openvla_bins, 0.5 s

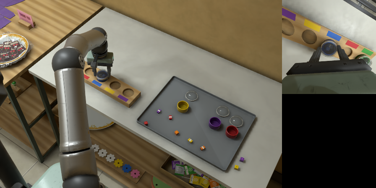R -180 -94 1535, -1 64 77, -100 -8 5, 54. Base. Camera 1181, 1 -64 -77

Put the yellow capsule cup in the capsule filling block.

128 131 131 128 128 128 149 128 128 128
